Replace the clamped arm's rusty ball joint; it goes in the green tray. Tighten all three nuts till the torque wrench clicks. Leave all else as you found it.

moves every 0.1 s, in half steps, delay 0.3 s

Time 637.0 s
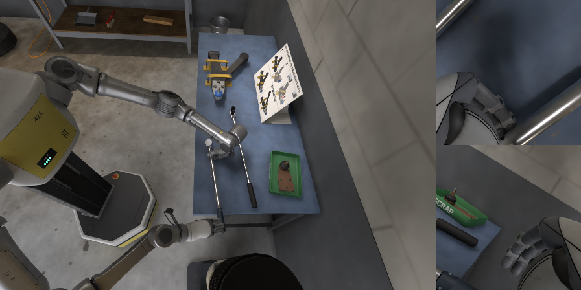C560 R512738289542589516589456509047t513519634i525582635m507582636r489583631e399692225 L508749378417556495446417484014t516468634i524438636m506438636r489442632e454685410

R532562513e520538563 Lt501468487r501505498
R526552511e515538560 Lt501468487
R517540508 Lt501468487
R511530505 Lt501468487
R506516503 Lt501468487
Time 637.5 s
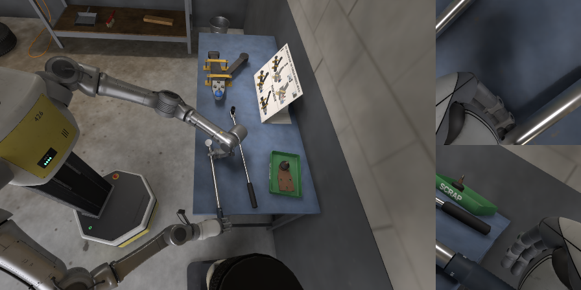C560 R522754293541590517590457511047t513519634i525582635m507582636r489583631e403701239 L508749378417555495446417484014t516468634i523438635m508438636r489442631e454685410

Lt501468487
Lt501468487i499520492
Lt501468487m498515492
Lt501468487
R499498499500498500500 Lt501468487i498519492
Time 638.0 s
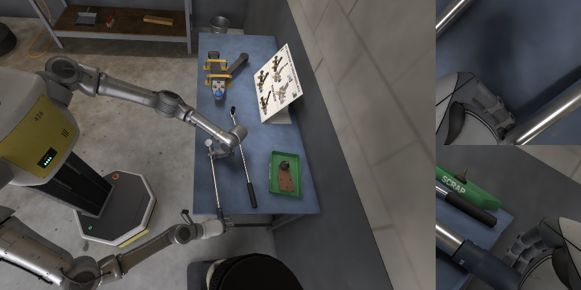C560 R524759294542589517589456511047t513519634i525582635m507582636r489583631e404705244 L508749378417555495446417484014t516468634i523438635m508438636r489442631e454685410

Rt500503500i500498500m500497500r500498500 Lt501468487
Rt501505500i500496500m500494500r500495500 Lt501468487i497518492
Rt501505500i500496500 Lt501468487i495516493
Rt501504500i500496500m500494500r500496500 Lt501468487
R497496500500502500500t501504500i500496500m500494500r500496500 Lt501468487i495517493
Ri500496500m500494500r500496500 Lt501468487i496518492
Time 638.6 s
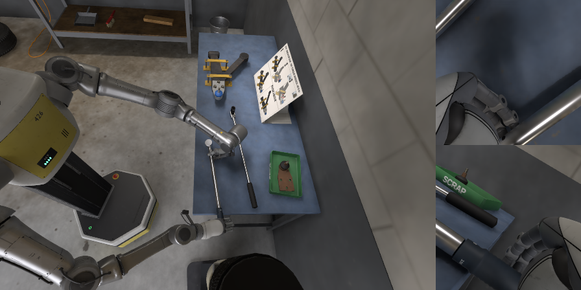C560 R524759294541589517589457511040t514522634i525580635m507578636r489580631e404704244 L508749378417555495446417483014t516468634i528438636m507438636r489442631e454685410

Rt501504500i500496500m500494499r500496500 Lt501469487m498516492
Rt501504500i500496500m500494499r500496500 Lt501469487
Ri500496500m500495500r500496500 Lt501469488
Rt501504500i500496500m500496500r500496500 Lt501469488
Rt501504500i500496500m500496500r500496500 Lt501469487
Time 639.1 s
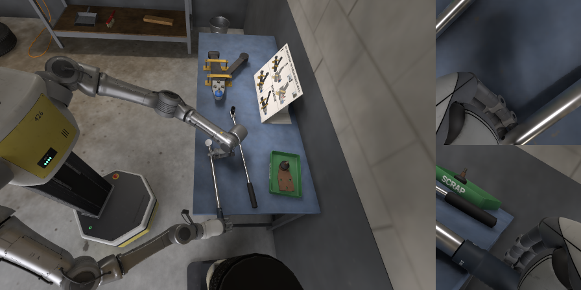C560 R524759294541590517590457511028t515528634i525574635m507569635r489574631e404704244 L508749378417555495446417484014t516468633i526438636m507438636r489442631e454685410

Ri500496500m500495500r500496500 Lt501469487
Rt500499500i500496500r500496500 Lt501469488
Ri500496500m500495500r500496500 Lt501469488
Ri500496500m500500499r500496500 Lt501469488
Ri500496500m500501500r500501500 Lt501469488
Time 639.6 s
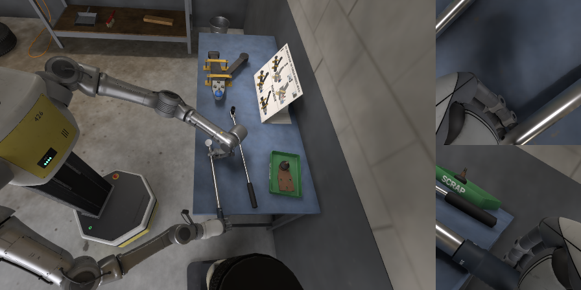C560 R524759294541590517589457511017t515532634i525568635m507563635r489567631e404705244 L508749378417555495446417484014t516468633i526438636m506438636r489442631e454685410

Ri500496500 L496496499t500472490i497517493m500514493
Ri500496500 Lt500487496i499508497m500507497r500502499
Rt501510498i499496499m500497499r500499500 Lt500499500i500499500m499500500r500499500
Rt502523493i498489495m500493497r500498499 L496496499t500500499m499499500
Rt504534487i497483492m499490495r500496499 L496496499499502499500t500500499i499499500r500499500
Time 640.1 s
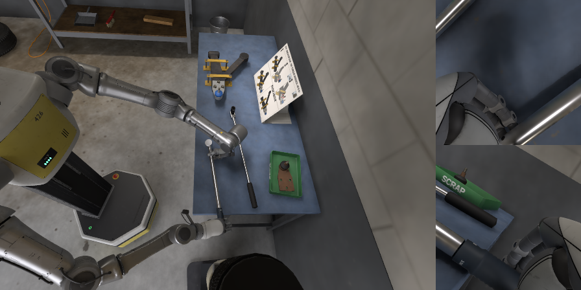C560 R524759294541590517589457511017t515530634i525563636m507562636r489567631e404704244 L508749378417555495446417484014t515468634i526438636m507438636r489442631e454685410

Rt503533486i497481491r500495498 Lt500500499m500499500r500499500
Rt503530488m499491496 L494498500500500500500t500501500i500499499m500498499r500498500
Rt502528488 L493496502505500486500t499505500i500494499m500494499r500494500
Rt502528488i496482492 L490492502507502463500t499507501i500488499m500489499r500488500
Rt502528489 L487490505508504447500t499507501i499488500m501489500r500491499e459540599
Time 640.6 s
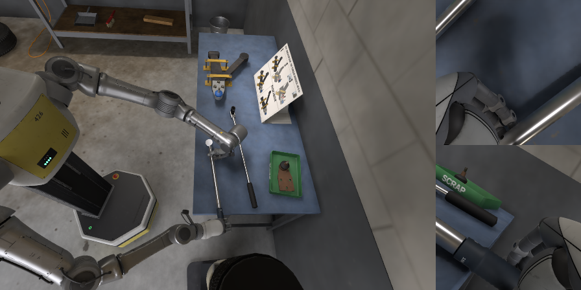C560 R524759294541590517589457511007t516537632i526561634m506559634r489565631e404705244 L509749378417556495445418485018t515470633i526435636m506435637r489440632e454685410

Rt502528489 L485488505509504435500t499504501i499493500r500490500
Rt501528488 L486490503512506426500t500500501r500493500
Rt501528488 L484492502512506420500t500498500
Rt501527489m500494497 L483494501512506418500
Rt501527489 L482496502512506418500
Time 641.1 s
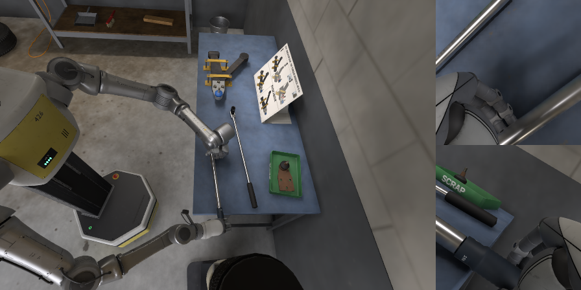C560 R524759294541590517590457511005t517537633i525561634m506558634r489564630e404705244 L508748379446584502417448482038t514478634i525423635m507423636r489427631e444695433

Rt501527489 L483500501513506419500
Rt501527489 L483502501512506423500e443540526
Rt500527489r500496499 L484504499511506433500e454532517
Rt500527489 L489502500506506459500
Rt500527489 L494502500502502483500
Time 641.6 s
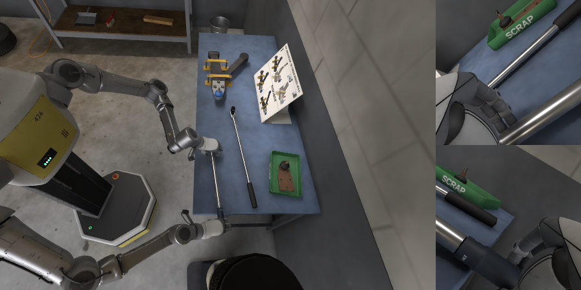C560 R524759294541590517590457511005t517537633i525561634m506558634r489564630e404705244 L508747380515598514403517485036t514475634i525423635m507423636r489423631e428705446

Rt500527489
Rt500527489r500496499
Rt499527489
Rt499527489
Rt499527489r500496498
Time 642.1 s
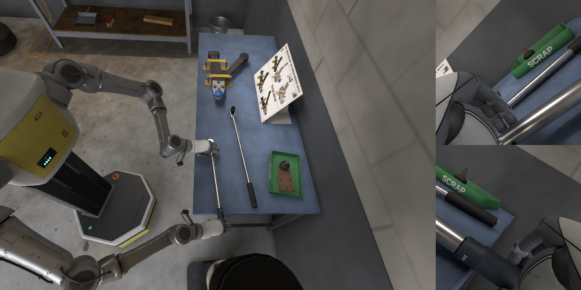C560 R524759294541590517590457511005t517537633i525561634m506558634r489564630e404705244 L508748380539591516410541488036t514475634i525423635m507423636r489423631e424708447

Rt499527489
Rt499527489
Rt499527489i497483493
Rt498527489 L497496500
Rt498527489 Li500499500m500502499r500501500
Rt498527489 Lt501496500i500503500m500505499r500504500
Rt498527489 L497498500501502501500t501495500i500504500m500506499r500505500
Rt498527489 Lm500505500r500505500
Rt497527489 L497498500500500500500t501496500i500504500m500504500r500505500
Rt497527489 Li500504500m500499500r500505500
Rt497527489 L497498500t500497500i500504500r500505500
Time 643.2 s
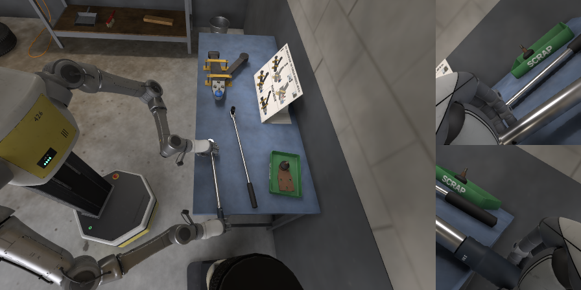C560 R524759294541589517589457511005t517537633i525561634m506557634r489563630e404705244 L508747380539591517409541489028t515471634i525426635m507428635r489428631e424708448

Rt497527489 Lt500497500i500499500r500501500
Rt497527488 Lt501497500
Rt496527488m500495497 Lt501497500
Rt496527488 Lt501497500
Rt496527489 Lt500497500
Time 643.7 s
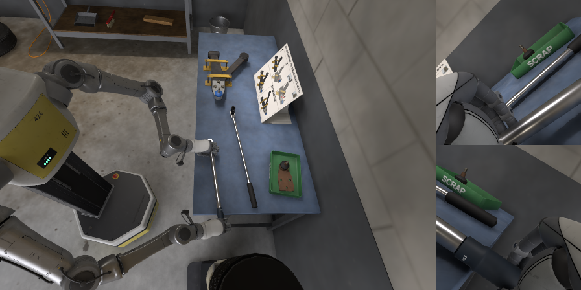C560 R524759294541589517589457511005t517537633i525560634m506557634r489563630e404705244 L508747380539591516409541489023t516467634i525428635m507427635r489430632e424708448

Rt496526489 Lt500497500
Rt496526489 Lt500499500
R496486499499498501500t495527489 L497488500t501489496i499507498m500503499r500503499
R497472500499498504500t495527489 L497476500500500503500t502476491i499514496m500507498r500505498
R499452499499500507500t495527489 L500456500499498507500t504468485i498518494m499510497r500507498
R497440500499500510500t495526489m500495498 L500438500497498509500t503468485r500506498
R487426496498502511500t495526489 L497420497498502511500t503469486i498516495e528468505
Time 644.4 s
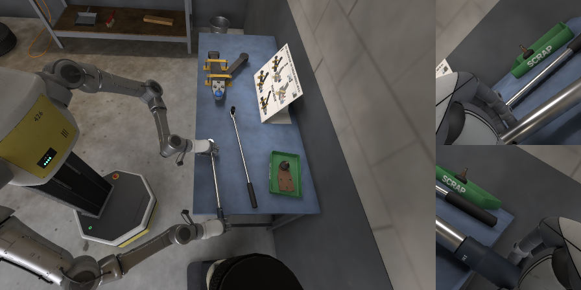C560 R524758294541590517590457512005t517538632i525561634m506557634r489563630e405702242 L508747380538591516409540489018t516463634i525429635m507428635r489430632e424707448

R473416491498504511500t494526489i497482493m500496499 L491420497498506511500t500489495i499510497r500502500e530462509
R456408486497508509500t494526489r500500501 L487416493499508510500t500488495i499512497m500502500r500501500e527460512
R440410485499512507500t494526489r500501501 L481418493500512506500t497516507i501497502m501497503r500500502e522462515
R429414485499516504500t494526489i498481492m500499500 L480420492500516503500t497512506i501499502m501499503r500502501
R425420487499518504500t493525489r500499500e482454455 L479426494499518501500t498509505i500501501m501500502r500503501
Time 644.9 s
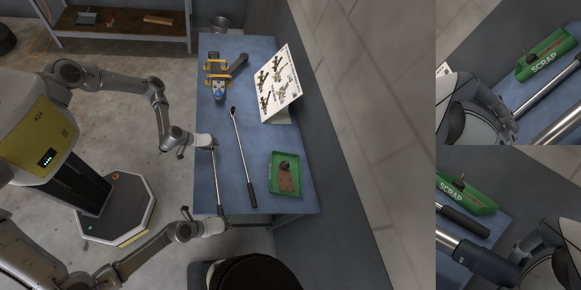C560 R521742293533593515593465510001t517540632i524560634m506554633r489560629e409684230 L507731380531594514406532490000t520445628i524436633m506437632r489437630e430700450

R422422490500518503500t493524490i497483493m499497498e482458461 L479428494499518501500t500501502i500503501m500503501r500505500
R422424492499516501500t494525489i494486494e482460464 L479430494500518500500t500498501i500505500m500504500r500505500
R423428494499516501500t494524489r500499500e485468472 L480434495500516500500i500505500m500504500r500505500
R431432495499516501500t494524490i495482493m500498499e489470479 L480438495500516500500t500499500i500506500m500505500
R439440498499514501500t493522491e494476486 L483446495499514501500i500506500m500505500
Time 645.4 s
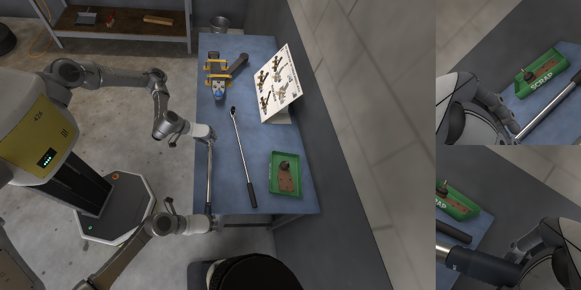C560 R503722290533594509594467496000t517541632i527559634m506552632r489560630e403674218 L502712378530595509405530503002t518455634i525437636m507437635r489441631e433691456

R449450499499510501500t493522491r500499500e498476490 L484456496499512501500t500498499m500502500
R466466498500506503500t492522491i498481492 L489472498500508500500t502484494i498509496m500503498
R484482499501504501500t492522491 Lt503475489i497513494m499505497
Rt492522491r500499500 L499496499t503471486i496515492m499507496
Rt491522490 Lt502482492i497511495m500504498
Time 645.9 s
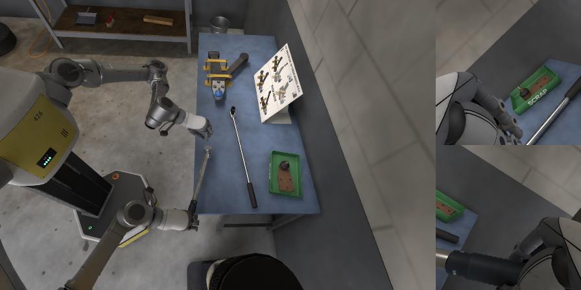C560 R488709289534594504593467485000t517542631i523559635m506551631r489558630e401668214 L498699376531595505406530515000t518455635i525443636m507443635r489445631e434684460

Rt491522490 Lt501493497i499507497m501500500
Rt491522490r500499500 Lt500501500i501503499m500497501
Rt491522491
R494492500t490522491 Lt500500499i500502499
Rt490522491r500499500
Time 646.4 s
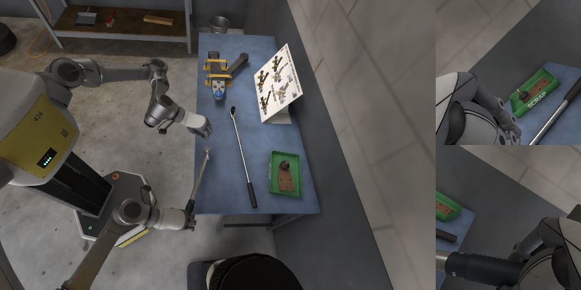C560 R487708289533594504593468484000t517542631i523558634m506551631r489557630e401668214 L498698376531595505406530516000t518450633i525441636m507445634r489445631e434683460

Rt490522490
Rt490522490
Rt490522491r500499500
Rt490522491
Rt490522491r500499500 B499502499
Rt490522491r500499500 B497506498
Rt490522491 B495511496
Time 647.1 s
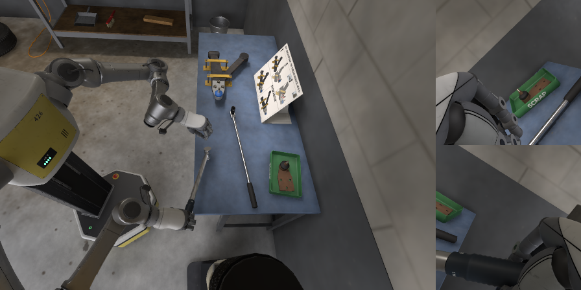C560 R487708289533594504593468484000t517542631i523558634m506550631r489555630e401668214 L498698376531595505406530516000t518453633i526442635m506443634r489445631e434683460

Rt490522491r500499500 Li499502500 B494515494
Rt490522491r500499500 B492520493
Rt490522491 B490524491
Rt490522491r500499500 Li499503499 B488528489
Rt490522491 B487532488
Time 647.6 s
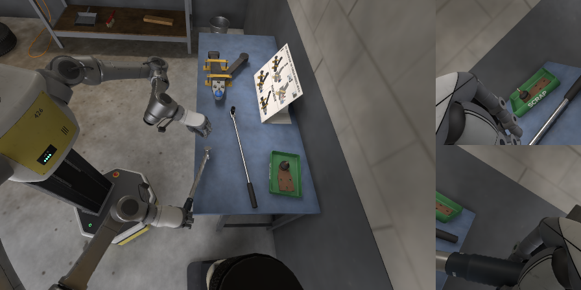C560 R484707292534594504593467482000t517542631i523558634m506550631r489554630e397668219 L497698379531595505406530517000t518453633i525442636m506443634r489445631e435683464

Rt490522491r500499500 B485536487
Rt490522491r500499500 B483540485
Rt490522491 B482544483
Rt490522491r500499500 B481548482
Rt490522491r500499500 B479551481
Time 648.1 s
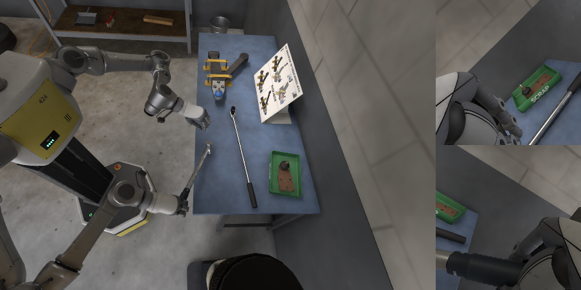C560 R478707304534594502592467478000t517542631i523558634m506550631r489553630e388668234 L495698390531595503407530522000t518453633i525442636m506443634r489445631e436683478

Rt490522491 B478554480
Rt490522491r500499500 B477557478
Rt490522491 B476560477
Rt490522491r500499500 B474562476
Rt490522491r500499500 B474564476
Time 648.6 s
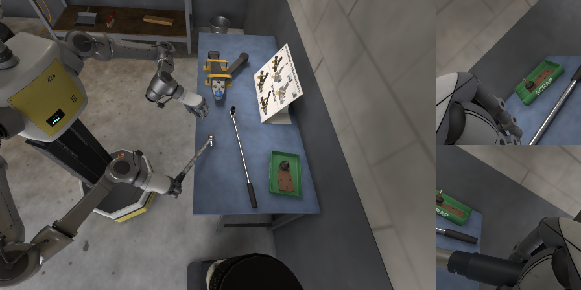C560 R470707322534594500590467471000t517542631i523558634m506550631r489552630e375668259 L493698407531595501409530528000t518453633i525442636m506443634r489445631e441683499

Rt490522491 B473567475
Rt490522491r500499499 B472569474
Rt490522491r500499500 B471570473
Rt490522491 B471571473
Rt490522491 B471573472
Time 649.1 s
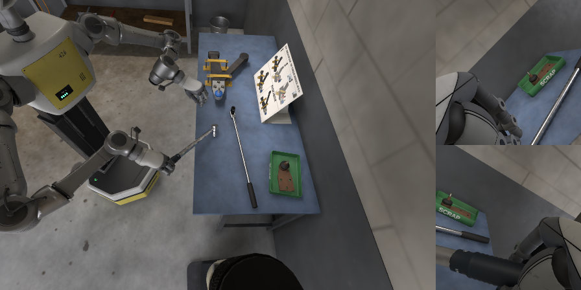C560 R462707346534594497587467463000t517542632i523558634m506550631r489550630e362668291 L492698429531595498412530536000t518453633i525442636m506443634r489445631e448683524

Rt490522491r500501500 B471574472
Rt490521491 B471574472
Rt502525488m500497499r500499499 B470574472
Rt502525488 B470575471
Rt502525489i498485493r500499500 B470575471
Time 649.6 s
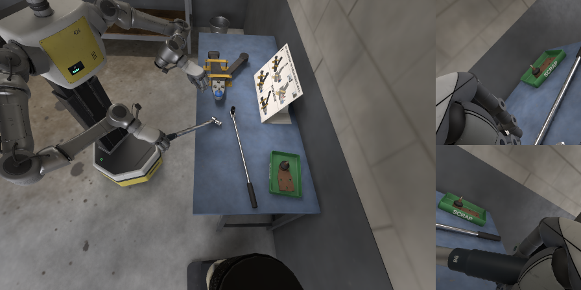C560 R455707373533594494583467455000t518544631i523554633m506551631r489550630e350668329 L493698452531595495416530545000t518453633i525442636m506443634r489445631e459683552

Rt502524489m500496499 B471574472
Rt502523489i497483492 B471573473
Rt502523489m500495498r500499500 B471572473
Rt502523489i493483492 B471570473
Rt502522490i497481491 B472569474
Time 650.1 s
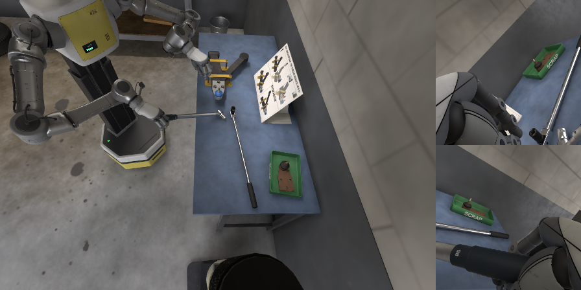C560 R451707402533594490578467447000t518547631i527554634m506551632r489549629e342668368 L497698477530595492420530553000t518453633i525442636m506443634r489445631e472683579

Rt502522489i497480490r500499500 B473567474
Rt502523489m499495498 L499498501 B474565475
Rt503523489 B474563476
Rt503523489r500499500 B475560478
Rt503523489i495480490 B477558478
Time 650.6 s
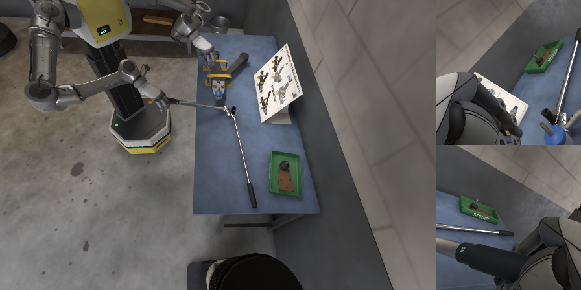C560 R449707428532594487573467440000t518547631i525555634m506550632r489548629e337668404 L502698498529595489426530560000t518453633i525442636m506443634r489445631e487683602

Rt503523489 B478554479
Rt503522489 B479551480
Rt503522489 B480548482
Rt503522489 B482545483
Rt503522490i496480490 B483541485
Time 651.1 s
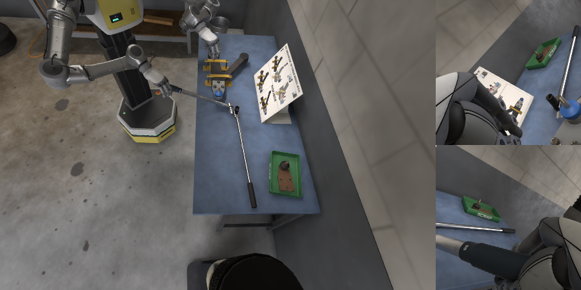C560 R450707449531594484567467433000t518548631i524556635m505548632r489547629e337668435 L508698516528595487431530566000t518453633i525442636m506443634r489445631e501683620

Rt503521490 B485537486
Rt503521491 B486532488
Rt503520491 B488528489
Rt503520491 B490525491
Rt503519491i497477489 B492521493
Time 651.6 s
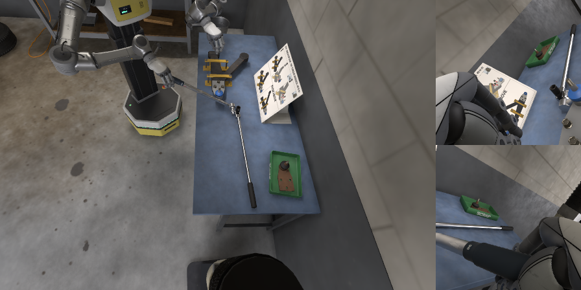C560 R450707463529593480561466428000t519549630i524557635m505548632r489547629e338669456 L513698528527595485434530569000t518453633i525442636m506443634r489445631e512683633

Rt503519491 B493516494
Rt502518492i496476489 B495511495
B497507497
Rt502518492i497476489
Rt502517493 Lt500497500
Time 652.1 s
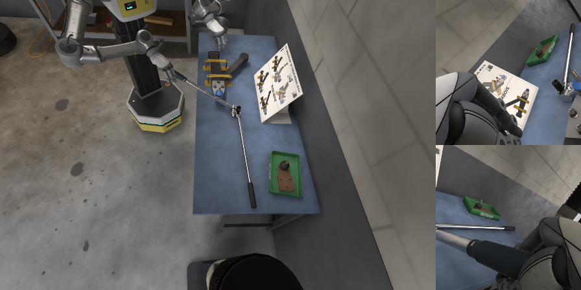C560 R452707472529594480560466428000t519550630i523559635m505547632r489547629e339669467 L516698534527595484436530571000t518453633i525442636m506443634r489445631e517683639

Rt502517493
R502498507t502517493
Rt502517492
hold
hold
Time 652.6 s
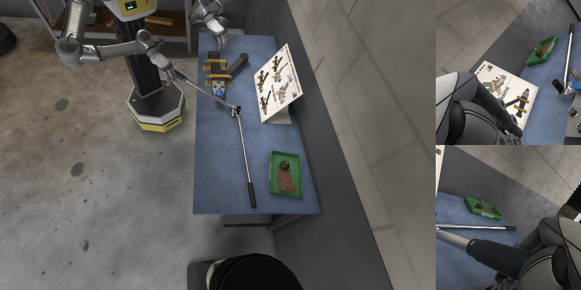C560 R452707472530594481561466428000t519550630i524559636m505547631r489547629e339669467 L515698534527595485436530571000t518453634i525442636m506443634r489445631e518683639

R500494503500500500500t502516493i495474487 L498504482496510507500t500498499i500502499r500499500
Rt502516493i495473486 L495510459490518513500t499506500i500495500m501494501r500492501
L493512444488526519500t497519501i501489500m500486501r500485501
R499496504 L491514439486528520500t496525500i500480500m500481500r500481500
L490514435485530522500t497521500i500482500m500486500r500487499
L491514434482530522500i499488500m500489500r500490499
L492514432482530522500r500493500
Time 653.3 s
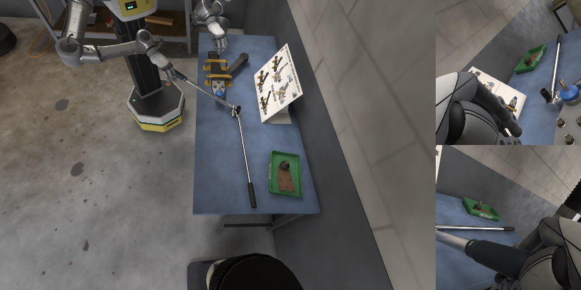C560 R452707472530593480559465427000t519549630i525557635m505547631r489547629e339669467 L514700525515596477443528578012t516463634i526435636m506434635r489435632e517685638

L491516434482530522500t500501500
L491516434484530523500r500497500
L491516434485530522500
L492516432485530522500
Ri495474486 L491516431482528522500
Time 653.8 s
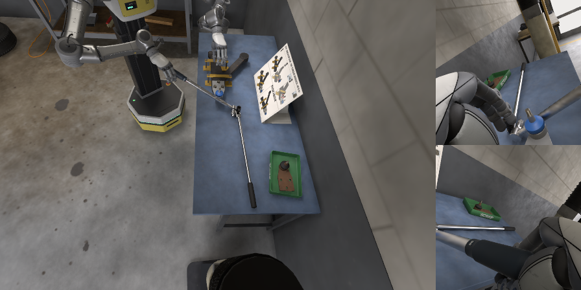C560 R452707472530593480560465428000t519549630i525557635m505547631r489547629e338669467 L511705507489593465460528587043t514479634i525420636m506420635r489420631e516687632

L492516432482528522500
L492518432485528522500
Rt503517493 L491520434486526520500
L483524437486522517500
L473534447490514510500
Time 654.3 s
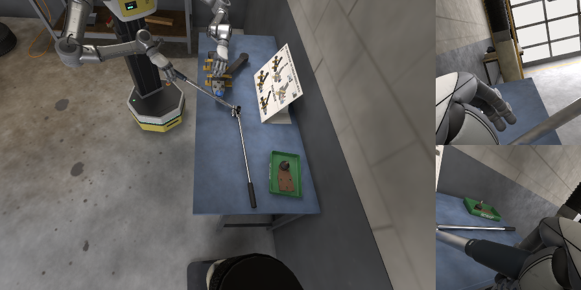C560 R452707472530593480560465428000t519549630i524556635m505547631r489547629e338669467 L507710489462584461478533592043t514479634i525420636m506419635r489419631e517681618

L466542460495508506500
L464548471
Ri495474486 L465546476e475522465
L471536481
L478526488
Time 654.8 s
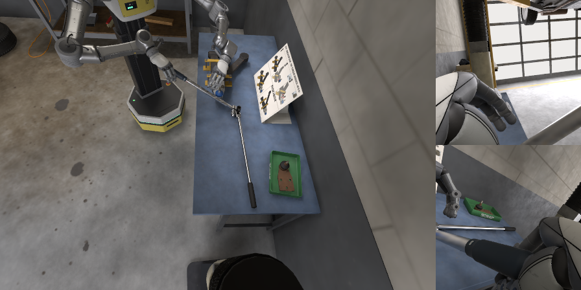C560 R452707472530593480560465428000t518548631i524556635m505547631r489547629e338669467 L501718475447575461487538592043t514479634i525420636m506419635r489419631e510686603

hold
L496502502
hold
hold
Ri494474485
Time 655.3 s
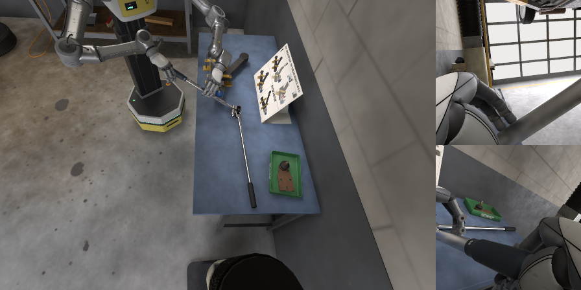C560 R452707472530593481560465428000t518548631i525555635m505547631r489547629e338669467 L496726471447575461487538592043t514479634i525420636m506419635r489419631e507689600

Lt500499500i500503499m500502500r500502500
Lt501495500i500506499m500505500r500505500
Rt504518493 Li500506500
Rt504517493i494474485 Lm500505500r500505500
Rt504518493 L499498504499502499500t500497500i500504500m500505500r500505500
Rt505518492i494473485 Lt500497500i500505500m500505500r500505500
Rt505518492 L499498501500500500500t500497500i500506500m500505500r500505500
Rt505518492 Lt501497500i500505500m500505500r500505500
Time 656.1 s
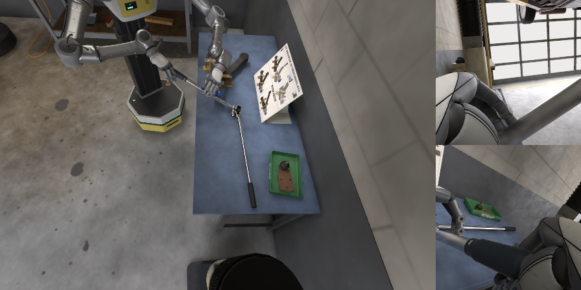C560 R452707472530593481560465428000t518548631i525555635m505547631r489547629e338669467 L496726471447575461487538591032t515474634i525426636m506425635r489425631e507689600

Rt505518492 Lt501496500i500505500m500505500r500505500
Rt505518492m501498499 L499498504i500505500m500505500r500505500
Rt505518492 Lt501496500i500505500m500505500r500505500
Rt505518492 Lt501496500i500506500m500505500r500501500
Rt505518492i494472484m499497499 Li500502500m500505500r500500499
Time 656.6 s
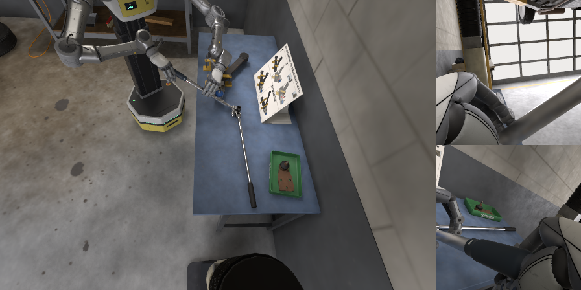C560 R452707472530593481560465428000t518548631i524555635m505547631r489547629e338669467 L496726470447576461488538591020t515470634i525434636m506433635r489433631e507689600

Rt505519492 Lt501496500i500500499m500500499
Rt505519492 Lt500499500i500504499m500501499r500501500
Rt506519492 Lt501488497i499511497m500505498r500501500
Rt506519492 Lt502476491i497518494m500510496r500503499
Rt506519492 Lt503468486i496522491m499512495r500506498
